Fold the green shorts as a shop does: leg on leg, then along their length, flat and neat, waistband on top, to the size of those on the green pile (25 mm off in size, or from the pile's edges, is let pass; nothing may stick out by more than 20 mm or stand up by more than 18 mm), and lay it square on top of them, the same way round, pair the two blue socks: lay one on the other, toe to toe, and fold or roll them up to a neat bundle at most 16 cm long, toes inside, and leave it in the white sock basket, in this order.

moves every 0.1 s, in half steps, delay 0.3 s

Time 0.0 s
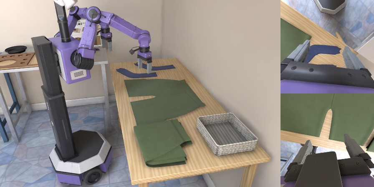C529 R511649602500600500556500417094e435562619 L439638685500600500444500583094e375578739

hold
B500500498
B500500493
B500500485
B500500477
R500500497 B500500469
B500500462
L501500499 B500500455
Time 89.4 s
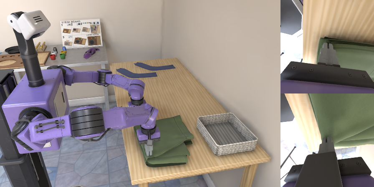C529 R512688449500600500598500521003e465596388 L499688508500600500598500522003e448646573

R500500500500500500506 L500502500
L500502500500500500506
hold
hold
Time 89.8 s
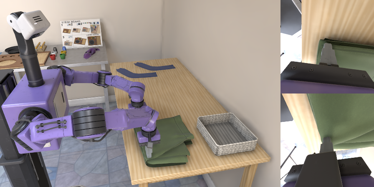C529 R512691449500600500598500521001e466598389 L499691508500600500598500522000e447647573

hold
hold
hold
R501502501
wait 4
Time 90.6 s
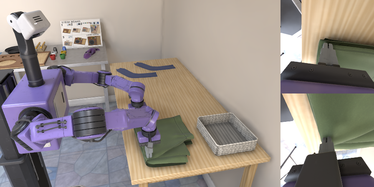C529 R512691449499600500598500521002e466598389 L499691508500600500598500522002e447647573

hold
R500502500 L500502500
R500506500 L500506500
R500508500
R500508500 L500506500
R500508500 L500506500
hold
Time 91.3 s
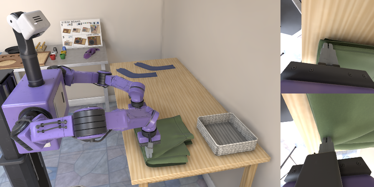C529 R512691449499600500598500521002e466598389 L499691508500600500598500522002e447648573

L501506501
L501508501
R501506499
R501508499
hold
L501508501
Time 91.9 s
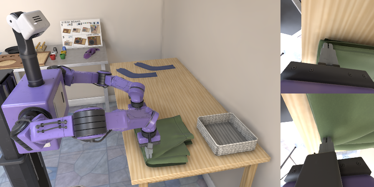C529 R511692449500600500598500521002e467598390 L499691508500600500598500522002e447648573

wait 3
R501494499499500499510 L501498501500500500510
R503482500 L503484500
R506466500 L507470502
R507456504 L511458503
R509454516 L512456508
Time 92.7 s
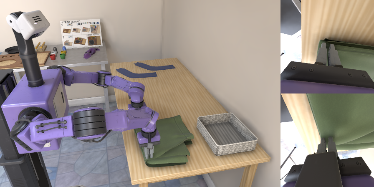C529 R511691449500600500598500521012e466598390 L499691508500600500598500522011e447648573

R512458530 L517460512
R517466550 L522466518
R519474564 L528474521
R519484567 L526482522
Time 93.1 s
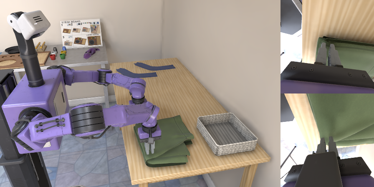C529 R513685450501600500598499521012e465595390 L501685509500600500598500522012e448645573

R515492557e518508549 L522490518
R510496537e512508530 L514496512
R504498519500500500500e507508513
hold
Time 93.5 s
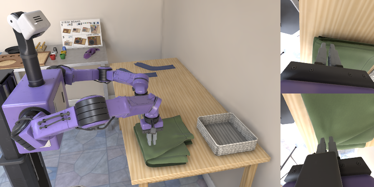C529 R516681460500600500598500521012e467594398 L505681513500600500598500522012e449641573

hold
hold
B501500500
B508500500
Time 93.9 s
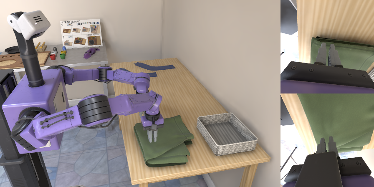C529 R516680464500600500598500521012e469595402 L506680514500600500598500522012e449640573

B522500500
B538500500
R508506500 B552500500
B560500500
B563500500
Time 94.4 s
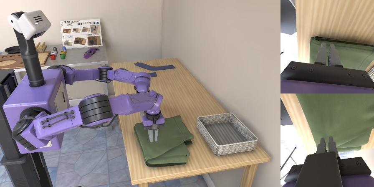C529 R519680464501600500598499521012e472595402 L508680514501600500598499522012e452640574

B559500500
B551500500
B538500500
B523500500
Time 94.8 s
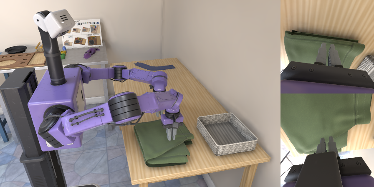C529 R542681467500600500598500521012e494595405 L532681517500600500598500522012e475640577

hold
hold
hold
hold
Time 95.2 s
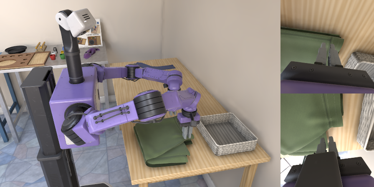C529 R559681469500600500598500521012e511595407 L549681519499600500598501522012e491640579

hold
R509502513 L510502505
R513500526 L517500509
R522504545 L528504515
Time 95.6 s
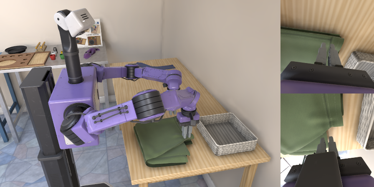C529 R558680469500600500598500521012e511595407 L548680519500600500598500522012e491640579

R529510552 L536510518
R529518552 L536518518
R525524545 L531522515
R519530529 L519530509
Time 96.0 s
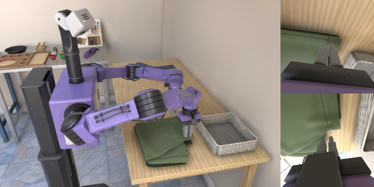C529 R560680472500600500598500521012e512596411 L550680520500600500598500522012e492640578

R512536516 L511536503
R507538507 L506538500
R503536503 L503536500
R501524501 L501524501
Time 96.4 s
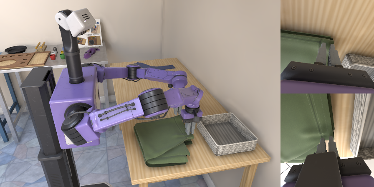C529 R565684480500600499598500521012e514601420 L556684523500600500598500522012e492641577

hold
L500502500500500500500
R500500500501500501500
hold
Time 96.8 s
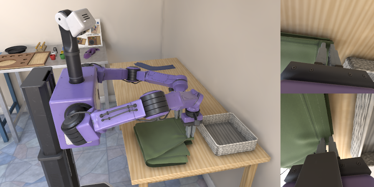C529 R566690481500600499598500522012e515604422 L556690523500600500598500522012e492644576

hold
hold
hold
R500502500 L500502500
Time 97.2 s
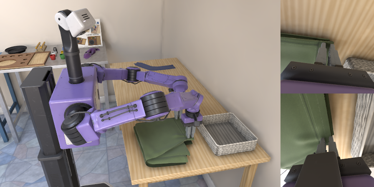C529 R566690481500600500598500522012e516604422 L556690523500600500598500522012e492644576

R500506500 L500506500
R500510500 L500510500
R500512500 L500512500
R500512500 L500514500
R500512500 L500516500
R500512500
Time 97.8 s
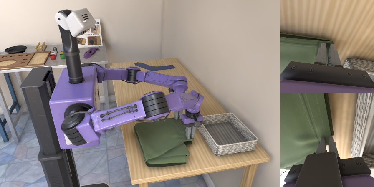C529 R566691481499600500598501521012e516605422 L556691523500600500598500522012e492644576

R501510499 L500510500
R501508499
R501510499
L501512501
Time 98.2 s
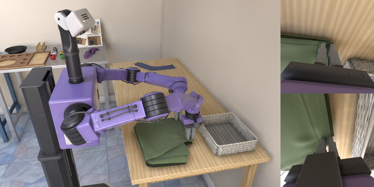C529 R565693481500600500598500521012e516606422 L556692523500600500598500522012e492645576

hold
R501512499
L500512500
hold
hold
L501514501
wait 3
R500496497 L500498500
R499478499497500500500 L499480501
R495454494 L493458501501502501500
R486434491499502499500 L484438501
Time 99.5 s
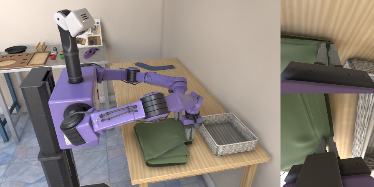C529 R565693481500600501598500521012e516606422 L556692523500600500598500522012e492645576

R467428479 L465428497500504500500
R449434468500504500500 L445434494500504500500
R435448457500504500500e467442435 L430446492500504500500
R427458451499506501500e463448431 L423458490501504501500
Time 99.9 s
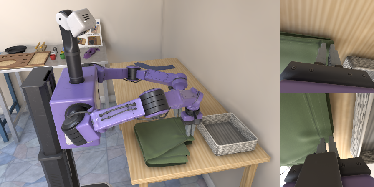C529 R564685480500600500598500521012e515602421 L555686523500600500598500521012e492642577

R423468449499506501500e463456431 L420470490501506501500
R423476449499506501500 L420478487
R423484452 L420484487499506501500
R423490452499504501500 L423490487
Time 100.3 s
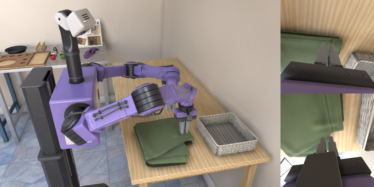C529 R554677473501600500598499518012e510592411 L544677522500600500598500519012e489638582

R431494461 L432494489499504501500
R445496467499504501500 L447496492
R465498480 L468498495501502501500
L485500498
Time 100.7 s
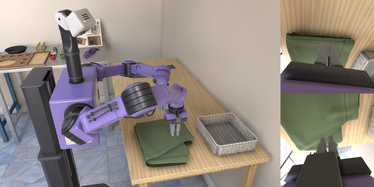C529 R541674465501600499599499516012e503585401 L531674520500600500599500516012e486638587

hold
hold
hold
hold
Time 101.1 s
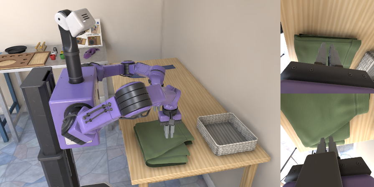C529 R536673462500600499599500515012e499583396 L525673519500600500599500515012e485638589

B500500502
B500500507
B500500515
B500500524
R500500503 B500500533
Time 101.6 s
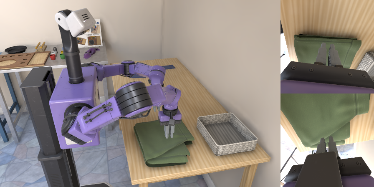C529 R536673462500600499599500515012e499583396 L525673519499600501599501515012e485638589

B500500541
L499500501 B500500549
R499500501 B500500555
R499500501 B500500562
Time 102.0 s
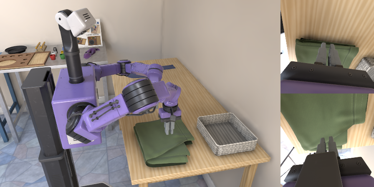C529 R537673470500600499598500522012e504583401 L522673526499600501598501522012e478638592

L499500501 B500500567
B500500573
L499500501 B500500578
R499500501 L499500501 B500500582
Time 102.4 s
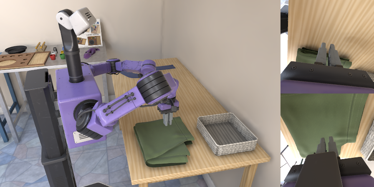C529 R537673489500600499593500537012e515583414 L513673542499600500593501537012e460638600

B500500585
B500500587
R500500500501498501500 B500500590
B500500591
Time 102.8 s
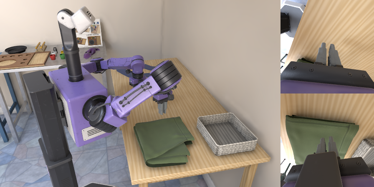C529 R532673514501600499583500556012e526583436 L497674561499600500583501556012e434638605

B500500591
B500500589
B500500588
B500500585
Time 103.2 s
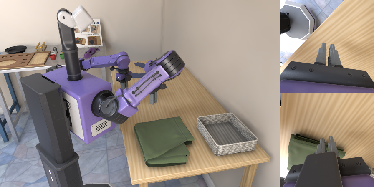C529 R519674541500600499565500576012e534583463 L474674577499600500566501575012e402638605

B500500582
B500500578
B500500574
B500500569
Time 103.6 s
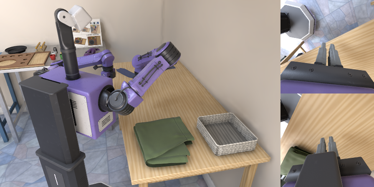C529 R501674563500600499545500589012e534583491 L449674587499600500546501589012e372638596

B500500562
B500500555
B500500548
B500500541
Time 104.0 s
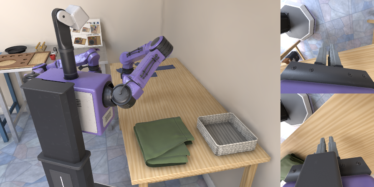C529 R483674577500600499526500597012e529583514 L426674591499600500527501596012e348638583

R501500499 L503500500 B500500533
R501500499500502500500 B500500525
B500500516
R504498499 B500500508
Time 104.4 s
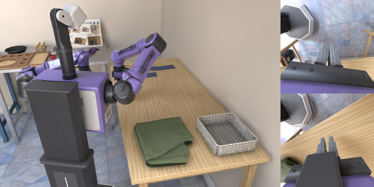C529 R469673584500600500513500599012e523583529 L412674590499600500514501599012e334638572

B504500502
B512500500
L501500501 B523500499
R500504506500500500500 B533500499
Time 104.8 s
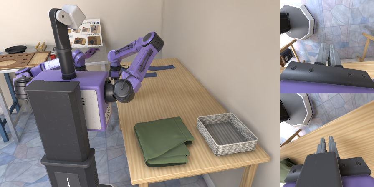C529 R465673586501600499510500599012e521583535 L407674590499600500510501600012e330638568

B543500499
B552500500
B560500500
B566500500
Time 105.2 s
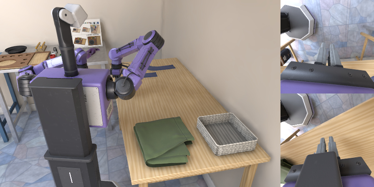C529 R467673596500600500510500599012e522583542 L409673599499600500510500599012e331638575

B570500500
B573500500
B574500500
B573500500
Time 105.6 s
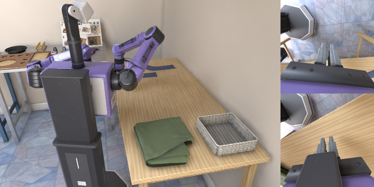C529 R469673620500600500510500599012e524583565 L412673624499600500510500599012e333638598

B571500500
B568500500
B563500499
B555500499
